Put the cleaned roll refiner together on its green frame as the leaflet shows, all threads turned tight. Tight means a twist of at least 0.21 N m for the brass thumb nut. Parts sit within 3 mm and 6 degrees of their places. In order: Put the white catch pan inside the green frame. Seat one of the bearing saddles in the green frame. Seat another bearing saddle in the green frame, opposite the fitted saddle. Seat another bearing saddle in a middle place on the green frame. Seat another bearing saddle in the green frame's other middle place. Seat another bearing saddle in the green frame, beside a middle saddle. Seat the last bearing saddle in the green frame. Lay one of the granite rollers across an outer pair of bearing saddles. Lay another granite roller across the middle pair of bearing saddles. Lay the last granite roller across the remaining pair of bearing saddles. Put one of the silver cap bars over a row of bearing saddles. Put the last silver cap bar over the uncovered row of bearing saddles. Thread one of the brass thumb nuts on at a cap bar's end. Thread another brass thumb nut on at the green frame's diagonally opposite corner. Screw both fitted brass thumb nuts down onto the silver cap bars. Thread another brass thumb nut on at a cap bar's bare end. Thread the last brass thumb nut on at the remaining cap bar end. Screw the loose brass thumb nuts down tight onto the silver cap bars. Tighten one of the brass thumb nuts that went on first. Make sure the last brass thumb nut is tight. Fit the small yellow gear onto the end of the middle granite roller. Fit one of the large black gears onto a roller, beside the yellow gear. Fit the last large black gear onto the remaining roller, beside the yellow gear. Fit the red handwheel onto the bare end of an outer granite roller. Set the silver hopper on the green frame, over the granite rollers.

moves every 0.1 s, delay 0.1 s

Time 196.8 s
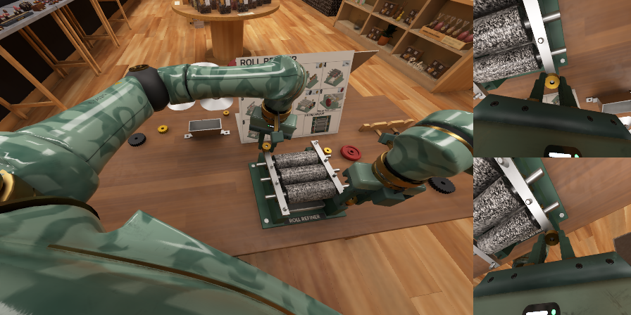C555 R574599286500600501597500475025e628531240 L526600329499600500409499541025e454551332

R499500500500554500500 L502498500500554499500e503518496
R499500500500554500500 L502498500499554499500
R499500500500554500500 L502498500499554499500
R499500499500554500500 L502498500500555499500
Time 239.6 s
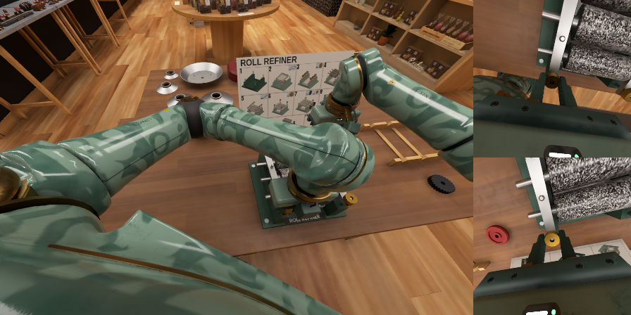C555 R568598334501600500404501473028e602549270 L533600281500600500596500527027e478562323

R499500500500447501500 L501498499500447500500e501480506
R500499500501447500500 L499500499500446500500
R500499499501447500500 L499500499500446500500
R500499500500447500500 L499499499499447500500
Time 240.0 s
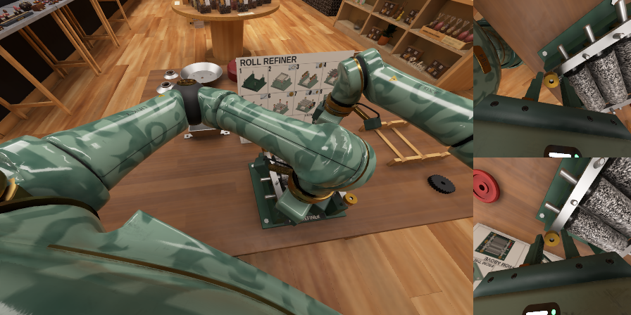C555 R567599334500600500444501417035e602545270 L533599281500600500555500583035e478555325

R500499500500447500500 L500499500500447499500e500482503
R500499500500447500500 L500500500500447500500
R500499499500447500500 L499500499500448500500
R500499499500447501500 L499499499500448500500
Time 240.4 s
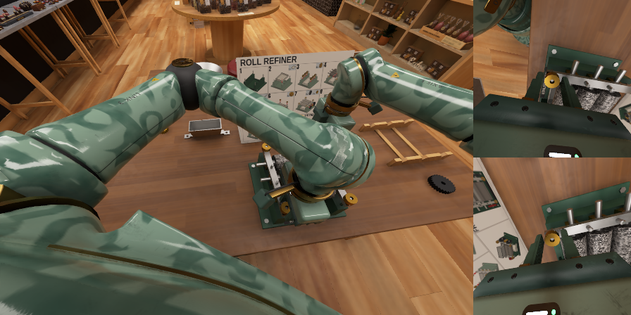C555 R568599334501600500522500402035e602541271 L533599281500600500478500597035e478546326

R500499499500447501500 L499499499500447500500
R500499500500447500500 L500500499500447500500e501482500
R499499500500447500500 L500500500500447500500
R499499500500447500500 L499499500500447500500
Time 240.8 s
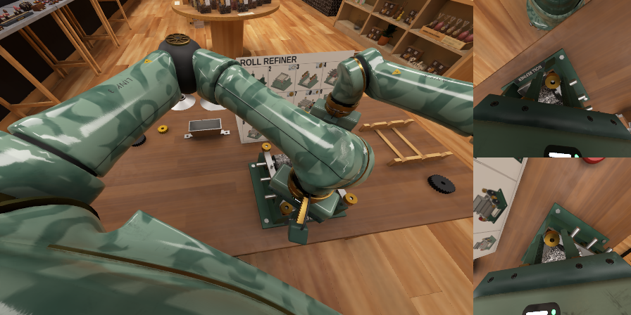C555 R568599334500600500586500448035e602537271 L533599281500600500414500552035e478537327

R500500499500447500500 L499499499501447500500
R500499499500448501500 L500500499501447500500
R500499500500448501500 L500500500500447500500e501482497
R500500500500447500500 L499499500500447500500
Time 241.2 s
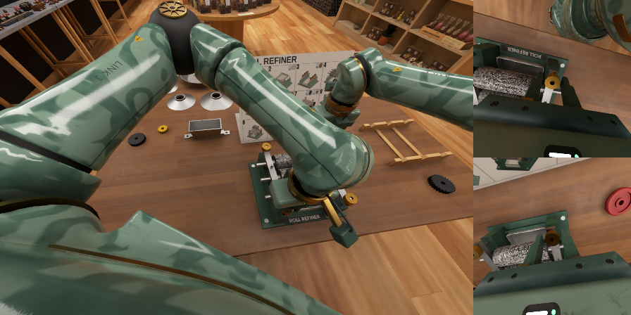C555 R568598334500600500597500525035e602534271 L533599281500600500404500473035e480527325

R500499500500447500500 L499499500500447500500
R500499499500447501500 L500499499500447500500
R500499499500447501500 L500500499500447500500
R500499499500447500500 L499500500501447500500
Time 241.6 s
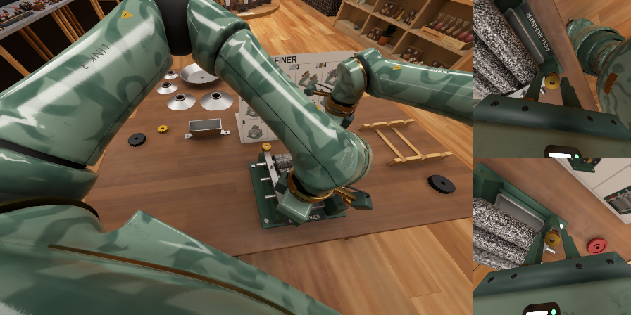C555 R568599334500600500548500588035e601531271 L534599281500600500453500412035e481518323

R499499500500447500500 L499499500501447500500e503482492
R500500500500447501500 L499499500500451500500
R500499500500447501500 L500500499500470500500
R500499499500447500500 L500500499500490500500
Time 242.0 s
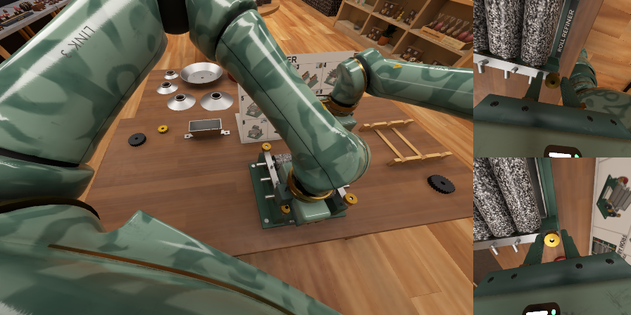C555 R568599334500600500470500595035e600529271 L533599281500600500525500403035e482510319

R499499499500447500500
R499500500500447500500
R500500500500447500500
R500499499500451500500
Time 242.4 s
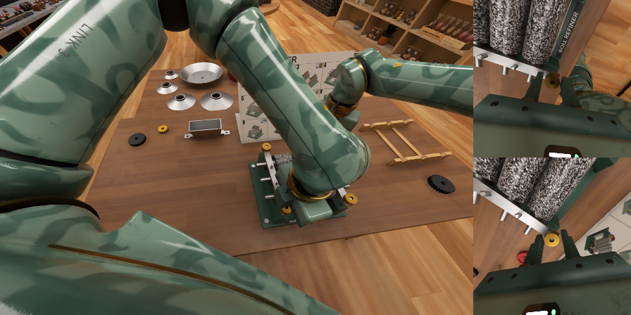C555 R568599334500600500410500544035e600528271 L534599281500600500528500404035e483509318

R500499499500470500500
R500499500500490500500
hold
R499500499500500500500
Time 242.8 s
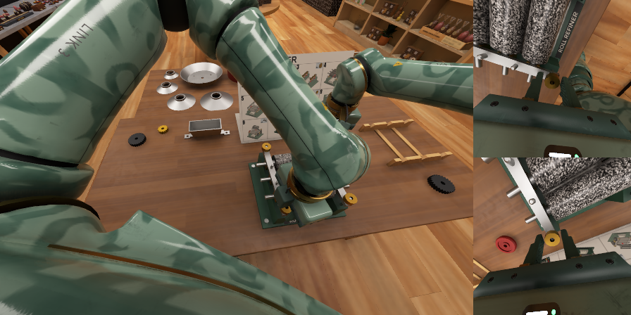C555 R568599334501600501400500509035e600527271 L534599281500600500528500404035e483509318

R499500499
hold
hold
R500499500500522500465 L500499500500522500465
R500499500500545500500 L500499500500545500500
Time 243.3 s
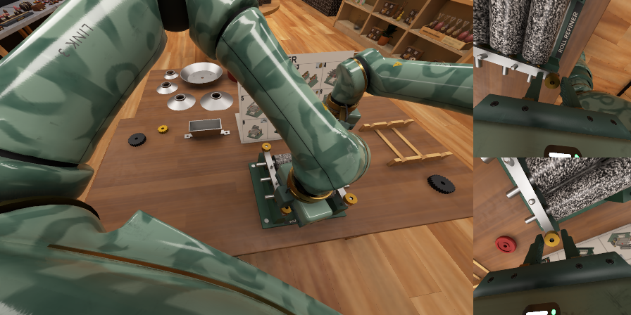C555 R568599334500600500400500509035e600527272 L533599281500600500528500404035e483509318

R500500500500553500500e503507499 L500500500500553500500
R500500499500553500500 L500500500500554500500
R500500499500553500500 L500500499499554500500
R500500499500553500500 L500500499499554500500
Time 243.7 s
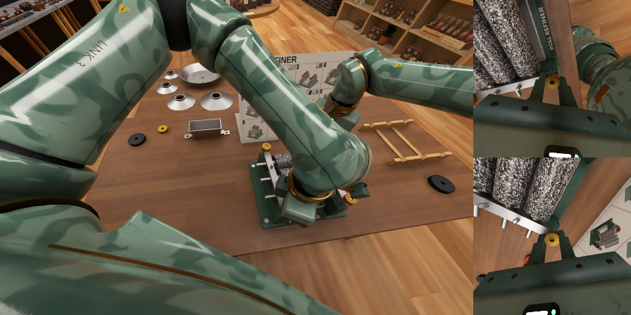C555 R568599334500600500440500580025e601529271 L533599281500600500447500415025e481520323

R500500500500553500500 L500499499499553500500
R499500500500553499500 L500499499499553500500
R500500500500553499500 L500499499499554500500
R500500500500553500500 L500499499499554501500
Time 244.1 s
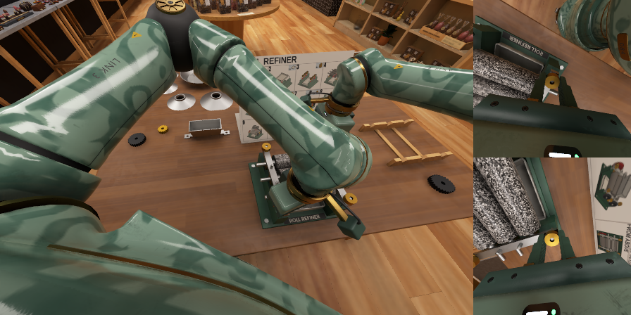C555 R568599334500600500506500600025e601530271 L533599281500600500404500471025e479527325

R500500500500553500500 L501499499500554501500
R500500500500553500500 L501499499500553500500
R499500500500553499500 L501499499500553500500e498523502
R499500500500553499500 L501499499500554500500
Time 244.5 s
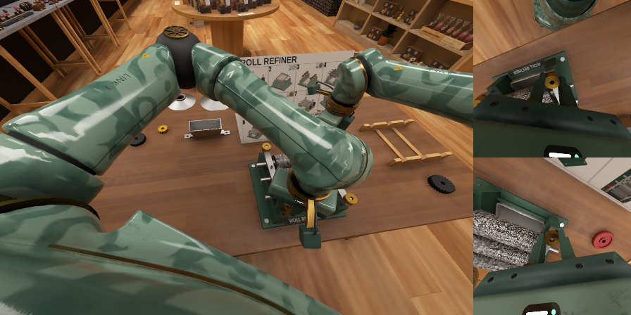C555 R568599334500600500576500565025e602532271 L533599281500600500413500550025e478535327

R499500500500553500500 L501499499500554500500
R500500500500553500500 L501499499500554500500
R500500500500553499500e500510500 L501499499500554500500e500522498
R499500500500553499500 L501499499500553501500
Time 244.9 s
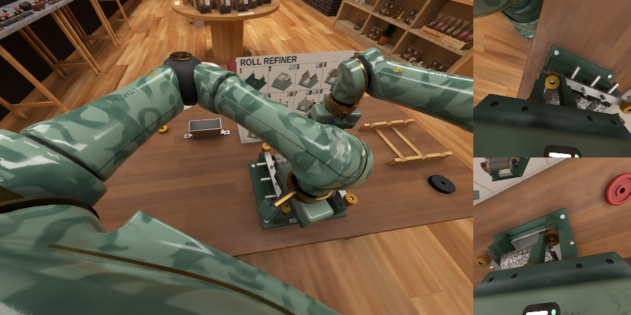C555 R568598334500600500599500490025e602535271 L533599281500600500477500597025e478545327

R499500500500553499500 L501498499500553501500
R499500500500553500500 L501498499500554500500e500522495
R499500500500553500500 L502498499500554500500
R500500500500553500500 L502498500500554500500
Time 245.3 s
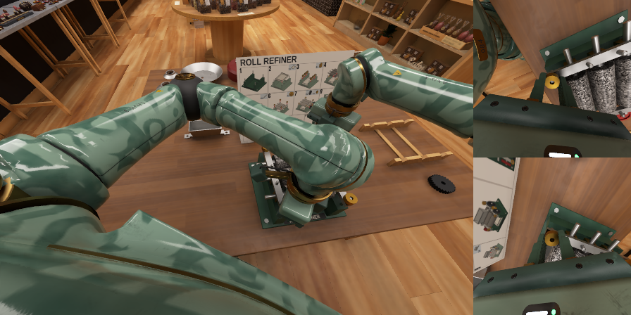C555 R568599334500600501561500421025e602539271 L533600281500600500555500583025e478554325

R500500500499553500500 L502498500500553500500
R499500500499553500500 L502498500500550500500e501520493
R499500500500553500500 L502498500500531500500
R499500500500552500500 L502498500500511500500
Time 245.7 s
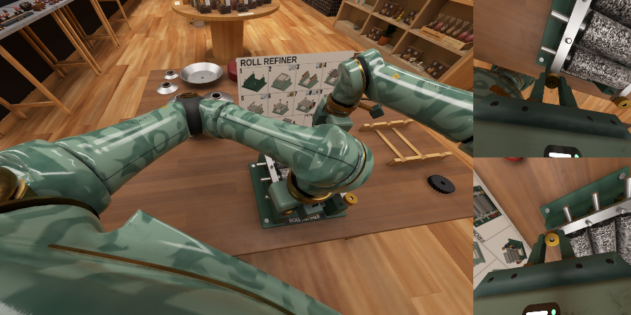C555 R568599334500600501475501403025e603543270 L533600281500600500599500513025e478564322

R499500500499552500500
R499500500499553500500
R499500500500553500500
R499500500500549500500
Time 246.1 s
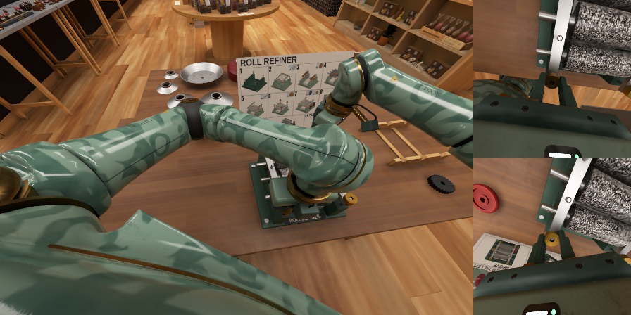C555 R568599334500600500419500442025e602546270 L533600281500600500600500509025e478565322

R499500500500531500500
R499500500500511500500
hold
hold
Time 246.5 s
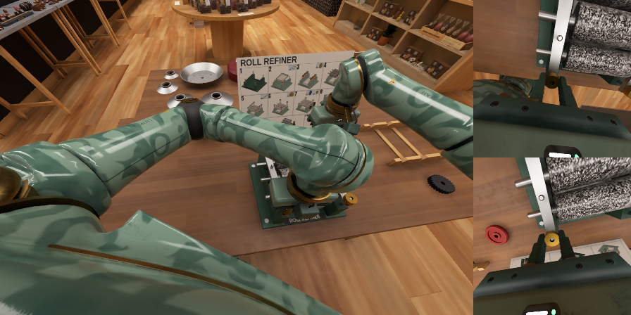C555 R568599334500600500401500486025e602549270 L533600281500600500600500509025e478565322

R499500500500476500510 L502498500500476500510
R499500500500453500500 L502498500500453500500
R500500499500445500500 L501499499500446500500e500479507
R500499499500444500500 L499500499500446499500
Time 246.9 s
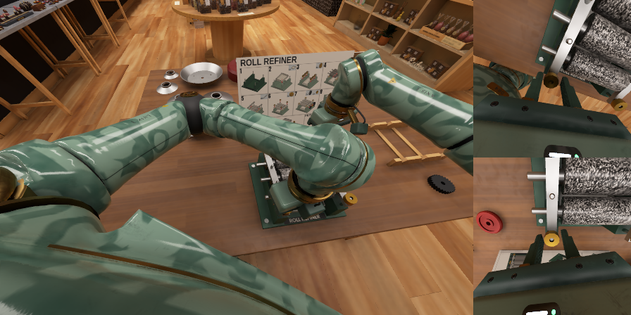C555 R568599334500600500411500454035e602547270 L534600281499600500591500542035e478560324

R499499499500444500500 L499499499500446499500
R499499500500445500500 L499499499499446500500e500480505
R500499500500445500500 L499500499499446500500
R500499499500445500500 L499500500500446500500
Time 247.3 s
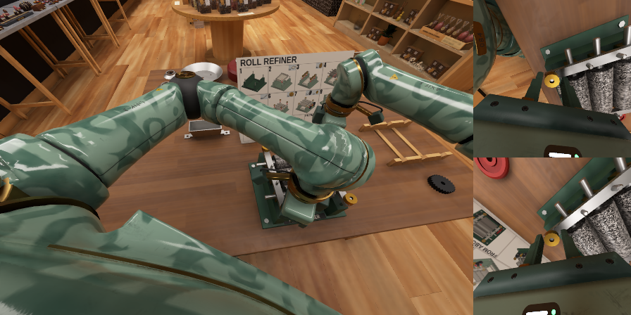C555 R567599334500600500476500403035e602542271 L533599281500600500531500595035e478551326

R500499499500445501500 L500499500500446500500e501480501
R500499499500445501500 L500499499500446500500
R500499500500445500500 L500500499500446500500
R500500500500445500500 L499500499500446500500
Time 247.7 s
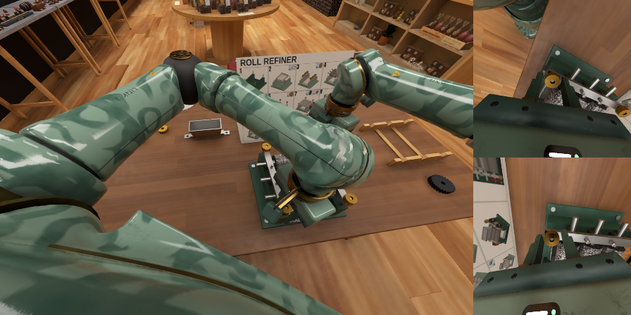C555 R568599334500600500556500417035e602538271 L534599281500600500451500587035e478542327

R500499500500446500500 L499499500500446500500e501481499
R500499499500446501500e500497500 L499499500501446500500
R500499500500445501500 L499500500501446500500
R500500500500445500500 L500500499500446500500
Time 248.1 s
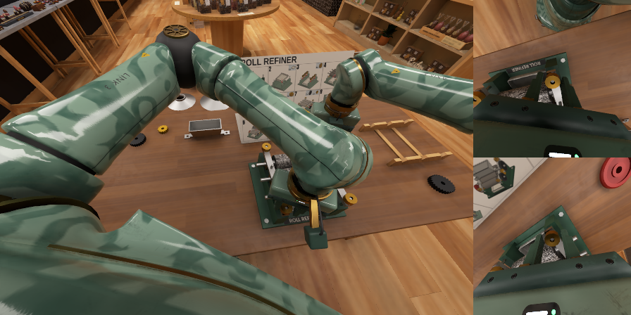C555 R568599334500600500599500486035e602535271 L533600281500600500403500523035e479533326

R499499500501445500500 L500499499500446500500
R499499499500445501500 L499499500500446500500
R500499499500445501500 L499500500500446500500
R500499500500445500500 L499500500500446500500e503483494
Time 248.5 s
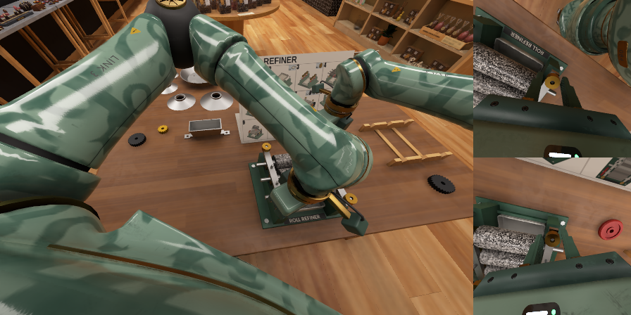C555 R568599334500600500577500564035e601533271 L534600281500600500417500444035e480523324

R500499499500445500500 L500499500501446500500
R500499500500445500500 L499499499501446500500
R500499499500445501500 L499499499500446500500
R500500499500449501500 L499500500500450499500
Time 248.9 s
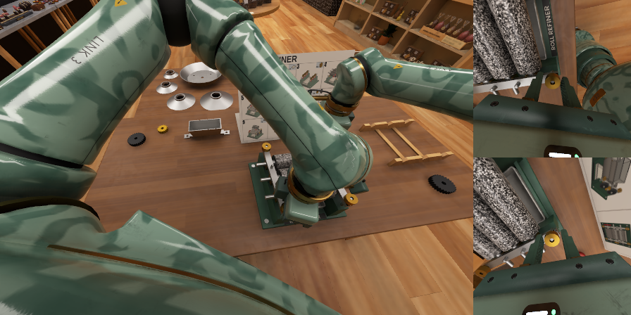C555 R567598334501600500503500600035e601530271 L533599281500600500485500401035e482513320

R500500500500468500500 L500500500500469500500
L500499499500489500500
hold
R499499499500500500500
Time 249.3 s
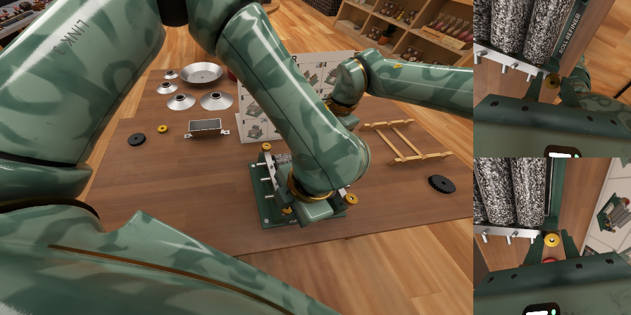C555 R568599334500600500456500590035e600529271 L533599281500600500533500406035e483508317

R500499499500504500465 L500500500500504500465
R500499500500522500500 L500500500500523500500
R500500500500542500500 L500500500500543500500
R500500500500551500500 L500500500500552500500
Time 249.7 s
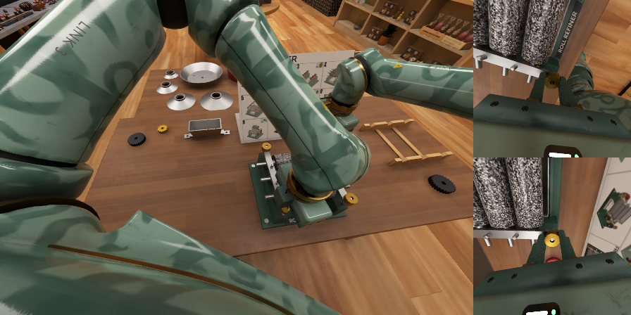C555 R567599334500600500469500595026e600529271 L533599281500600500519500402026e482509319

R500500500500552499500 L500500500500554500500
R500500500500552499500 L500499499499554500500
R500500499500552500500 L500499499499554501500
R500500499500552500500 L500499499500554501500
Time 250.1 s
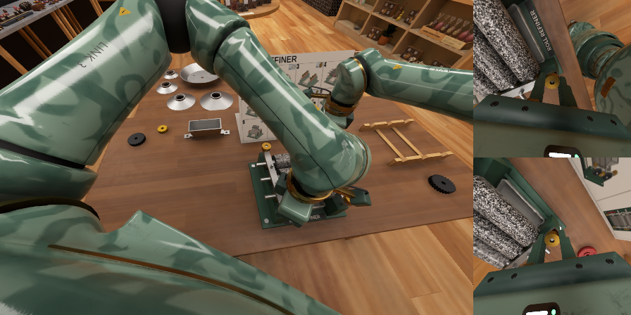C555 R567599334500600500544500590026e601531271 L533599281500600500442500418025e480519323

R500500499500552500500 L500499499500553500500
R500500499500552499500e501509500 L500499499499553500500e495525506
R500500499500553499500 L501499499499554501500
R500500499500553500500 L501499499499554501500
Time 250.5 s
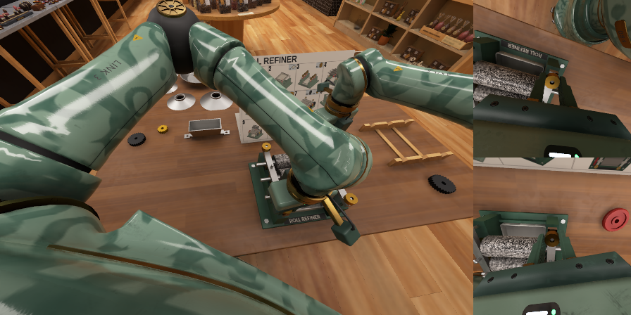C555 R568599334500600500595500531026e602534271 L533599281500600500401500486025e479528326

R499500499500552500500 L501499499500553500500
R499500499500552500500 L501499499500553500500
R499500499500552500500 L501499499500554500500
R499500499500552500500 L501499499500554500500e499523500
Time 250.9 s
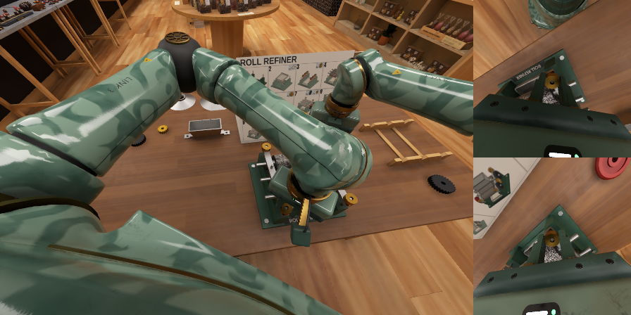C555 R568599334500600500584500445026e602538271 L533600281500600500429500570025e478540327

R499500499500552500500 L501499499500553500500
R499500499500552500500 L501499499500553500500
R499500499500552500500 L501498499500554501500
R499500499499552500500 L501498499500554501500e500522496
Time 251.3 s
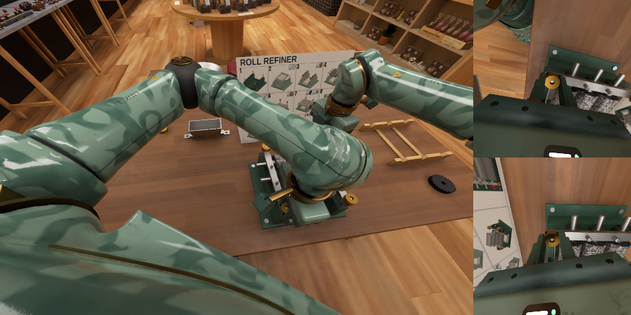C555 R568599334500600501529501404026e603540270 L533600281500600500492500600025e478547327

R499500500499548500500 L501498499500553500500
R500500500500530500500 L501498500500554500500
R500500500500511500500 L501498500500554500500
L502498500500553500500e501520494
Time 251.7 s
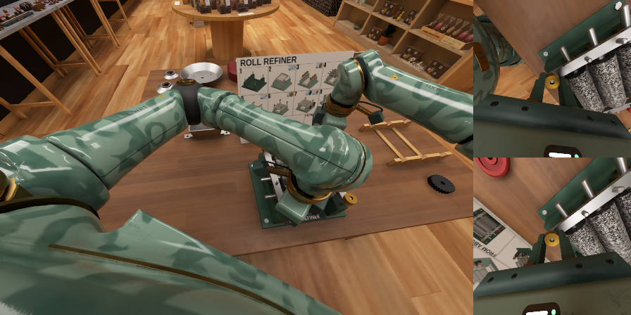C555 R568599334500600500466500406025e602543271 L533600281500600500568500574025e477556325

L502498500500550500500
L502498500500531500500
L502498500500511500500
hold
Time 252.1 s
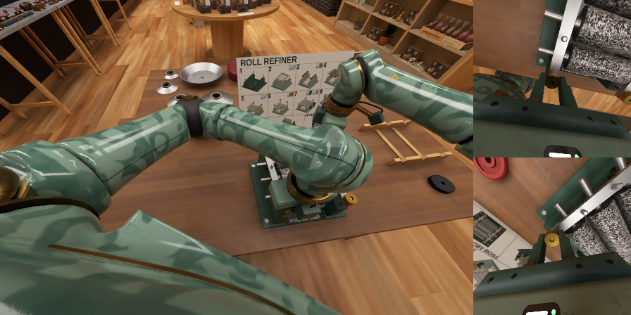C555 R568599334500600500464500407025e603543271 L533600281500600500599500514025e478564323

hold
R499500500500522500500 L502498500500477500510
R499500500500540500500 L502498500500454500500e501483506
R500500499500530500500 L500499499500446500500
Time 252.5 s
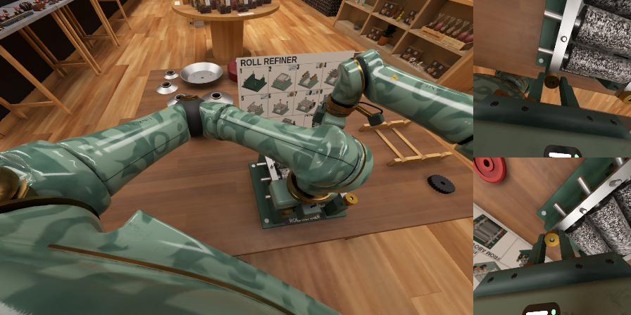C555 R568599334500600500453500412025e602544271 L533600281500600500596500527035e478562323

L498500499500446499500
R500500499500504500500 L499500499500446499500
L500499499499446500500e500482504
L500499499499447500500
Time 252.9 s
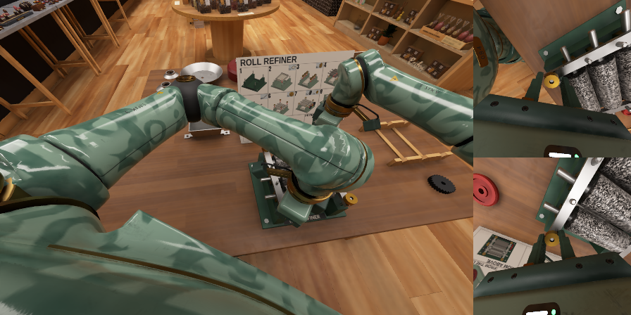C555 R568599334500600500432500426025e602545270 L533600281500600501546499589035e478552326

L499500500500447500500
L499500500500447500500
L499499499500446500500e501481501
L499499499500446500500
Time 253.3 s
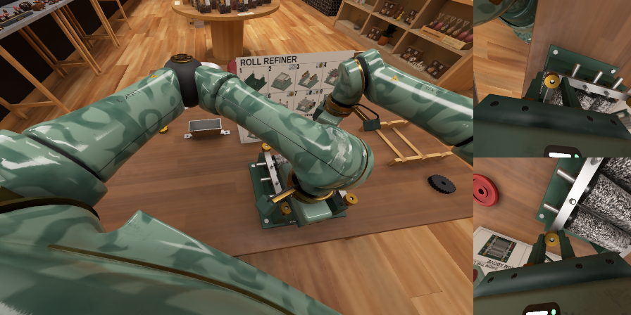C555 R568599334500600501432500427025e602545270 L533600281500600500467500594035e478543327

L500500499500447500500
L500500500500447500500
L499499500500447500500
L499499500501447500500e501481498
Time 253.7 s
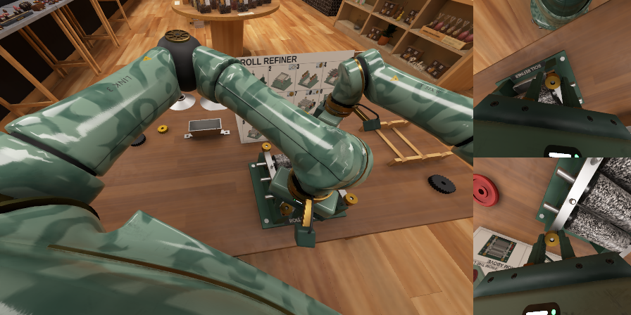C555 R568599334500600501432500427025e602545270 L533600281500600500408500540035e479534326

L500499499501446500500
L500500499500446500500
L499500500500447500500
L499499500500447500500
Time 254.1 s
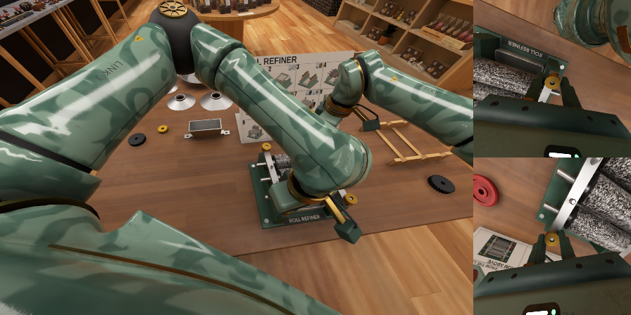C555 R568599334500600501432500427025e602545270 L534600281500600500408500461035e480526325

L499499499500446500500
L500500499500446500500
L500500500500447500500
L499499500501447500500
